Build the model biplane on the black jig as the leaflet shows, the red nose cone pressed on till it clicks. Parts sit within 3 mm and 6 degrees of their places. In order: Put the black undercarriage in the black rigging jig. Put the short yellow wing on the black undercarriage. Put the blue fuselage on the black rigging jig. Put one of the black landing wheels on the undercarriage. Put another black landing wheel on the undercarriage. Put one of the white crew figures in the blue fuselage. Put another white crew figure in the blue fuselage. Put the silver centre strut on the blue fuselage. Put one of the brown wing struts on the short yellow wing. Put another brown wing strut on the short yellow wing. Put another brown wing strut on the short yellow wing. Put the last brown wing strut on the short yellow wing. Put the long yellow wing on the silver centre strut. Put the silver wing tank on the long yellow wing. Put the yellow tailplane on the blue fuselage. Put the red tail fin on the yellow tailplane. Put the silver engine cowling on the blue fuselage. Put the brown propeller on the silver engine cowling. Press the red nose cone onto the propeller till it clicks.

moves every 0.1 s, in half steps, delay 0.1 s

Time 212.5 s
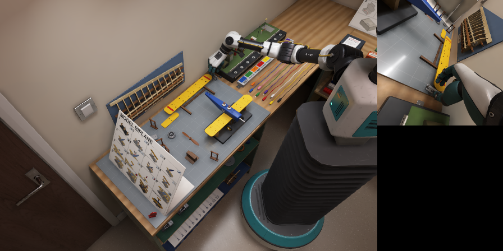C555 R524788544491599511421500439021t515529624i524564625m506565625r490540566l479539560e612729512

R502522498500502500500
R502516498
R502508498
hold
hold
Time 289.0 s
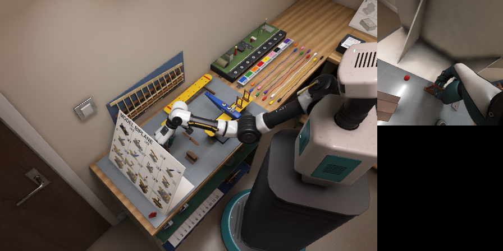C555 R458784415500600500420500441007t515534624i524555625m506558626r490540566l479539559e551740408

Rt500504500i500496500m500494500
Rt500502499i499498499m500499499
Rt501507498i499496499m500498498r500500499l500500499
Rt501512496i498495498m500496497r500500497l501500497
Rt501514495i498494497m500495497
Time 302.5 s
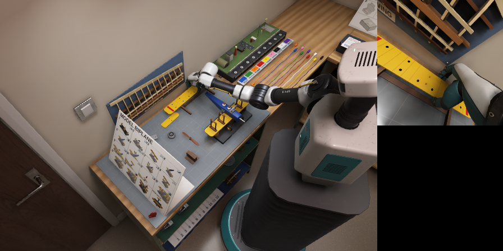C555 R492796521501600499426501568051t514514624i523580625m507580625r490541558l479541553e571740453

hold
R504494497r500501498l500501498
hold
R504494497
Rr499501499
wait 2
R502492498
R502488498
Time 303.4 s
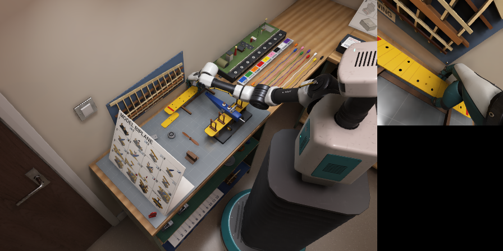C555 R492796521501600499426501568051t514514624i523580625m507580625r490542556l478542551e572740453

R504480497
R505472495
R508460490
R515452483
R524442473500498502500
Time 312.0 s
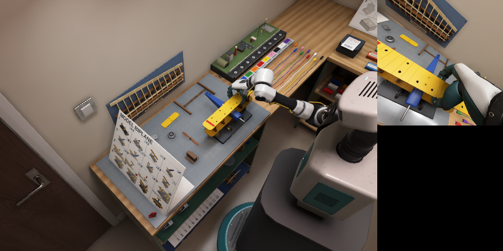C555 R545759468496600495429501570051t514514624i524580626m506580625r490543556l478542551e632747429

hold
hold
R497498496500502502500
R497500496502504502500
R499502496
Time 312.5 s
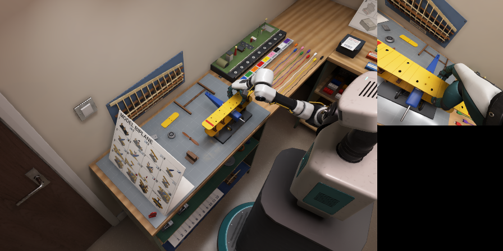C555 R545759468495600495430500571051t515514624i524580626m506580625r490543556l478542551e632748428

R499502496
R500504498
R498504498
R498504498
hold
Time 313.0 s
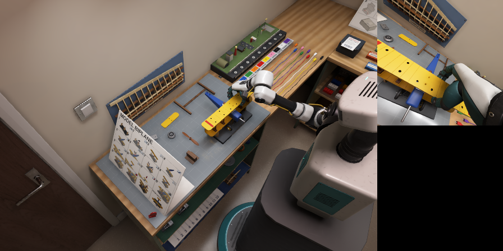C555 R545761468495600496430500572051t515514624i524580626m506580625r490543556l478542551e632749426

hold
hold
hold
R500500498
R500502498
R500502498
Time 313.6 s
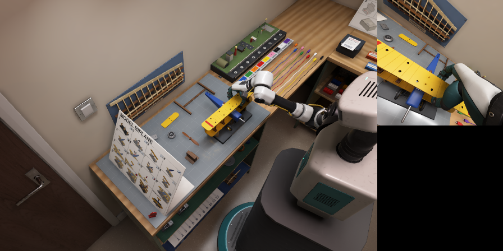C555 R545761468495600496430500572051t515514624i524580626m506580625r490543556l478542551e632749426

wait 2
Rt501516498i499491499m500493499
Rt500505500i500497500m500498500
Rt500499500i500501500m500501500
Rt500497500i500503500m500503500
Rt500496500i500505500m500505500
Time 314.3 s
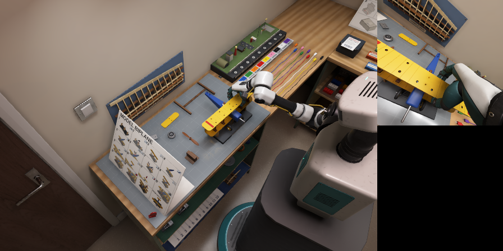C555 R545761468495600496430500572055t514512624i524581626m506582626r490543556l478542551e632749426

hold
Ri500502500m500502500r500499502l500499501
Rt501499500r500498504l500498504
Rm500499500r500499503l501497504
R498494498r500499506l501499505
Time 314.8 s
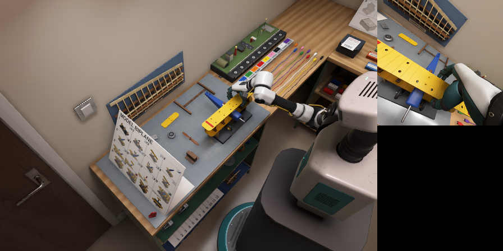C555 R545762468495600496430500572061t515509624i524585626m506585626r490541559l478540554e632749426

R498488498
R498476498r500500504l500500502
R500468498r500500502l500500502
R500466498r500500502
R498472498l500500502
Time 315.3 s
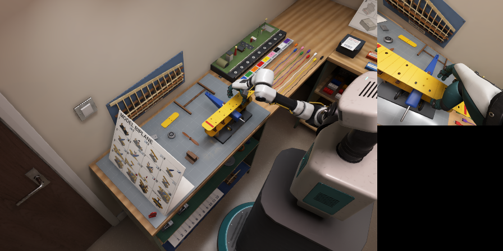C555 R546757468495600496430500572061t515509624i524585626m506584626r490541564l478539558e633746429

R498484498
Rr500499501l501500501
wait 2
R493494505500498498500t500503500i499500500m500499500
R484490515500494498500t500509500i499496500m500495499r500500499l500500499
R474486527499490496500t500503500i499499500m500498500r500501500l500499500
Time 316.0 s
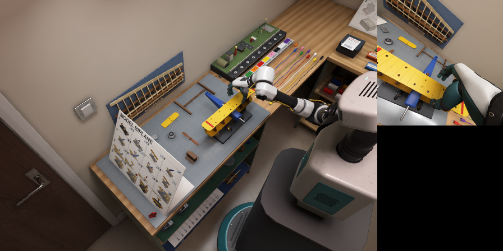C555 R545755469496600496430500571059t515510624i524585626m506584626r490540566l479539559e630745431

R470486534499486496500t500510499i500495499m500495499r500501498l500500499
R468484538501484496500t500497500i500499500m500501500r500500501l500500501
R468484538501484496500
R475486531501488496500
R482488522500490498500
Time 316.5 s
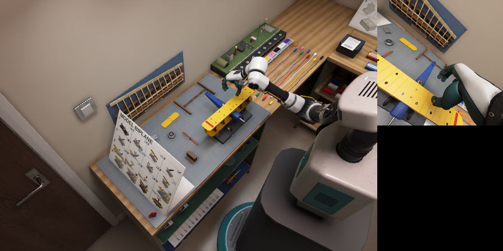C555 R538752478500600495422503562054t515513624i523582626m506581625r490540566l479539560e618744435

R490492512
hold
hold
hold
hold
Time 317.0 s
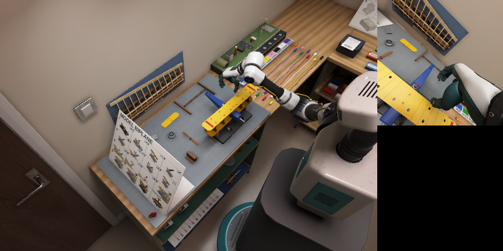C555 R536751481501600495420504559055t515512624i523582626m506582625r490540566l479539560e616743436

hold
R502498498
hold
hold
hold
B502502505
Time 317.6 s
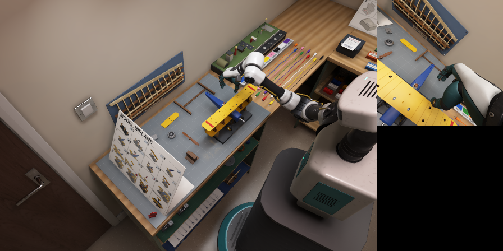C555 R537751480501600495420504560055t515512624i523582626m506582625r490540566l479539560e616743436

B509508518
B518515536
R489498496502500498500 B526523552
B530527561
B531528562
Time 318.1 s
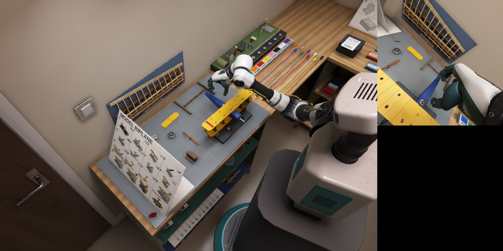C555 R512751471501600495414503550055t515512624i523582626m506582625r490540566l479539560e589744434

B528525557
B522519543
B512510525
hold
hold
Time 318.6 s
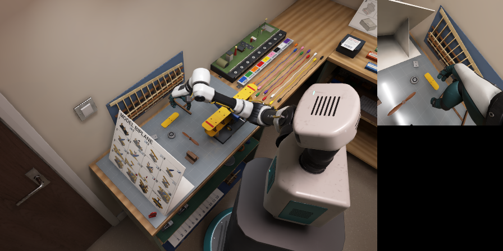C555 R476751452503600496407504536055t515512624i523582626m506582625r490540566l479539560e567743432

hold
hold
hold
hold
hold
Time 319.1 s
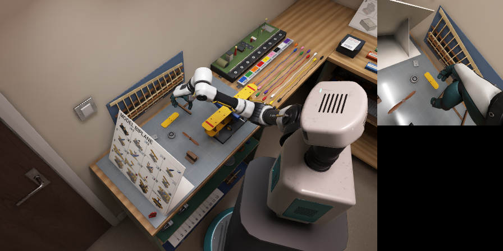C555 R478751453503600496407504536055t515512624i523582626m506582625r490540566l479539560e566743430

hold
hold
hold
hold
hold
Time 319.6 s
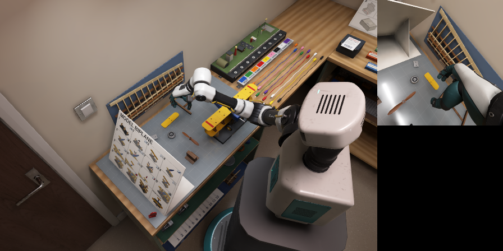C555 R478751453503600496407504536055t515512624i523582626m506582625r490540566l479539560e566743430

hold
hold
hold
hold
R493504495500496500500
R484512491500492500500
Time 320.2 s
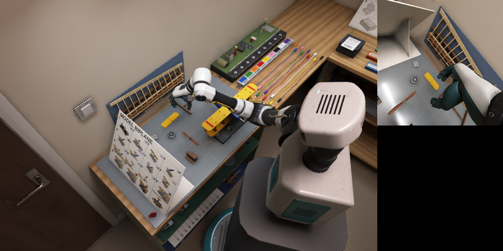C555 R478751453503600496407504536055t515512624i523582626m506582625r490540566l479539560e566744430

R471524487500486502500
R460532483502480502500
R447546479502472502500
R434554475500466502500
R430562474500464502500
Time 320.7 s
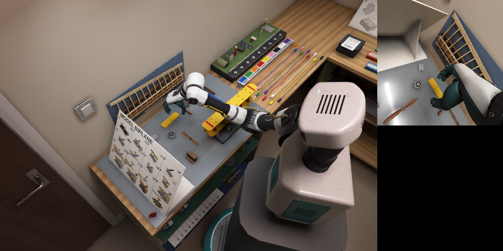C555 R467761449503600497402503517055t515512624i523582626m506582625r490540566l479539560e556748421

R428562475503462504500
R428564473503462504500
R428564473503462504500
R430562472501464504500
R434560475501466504500
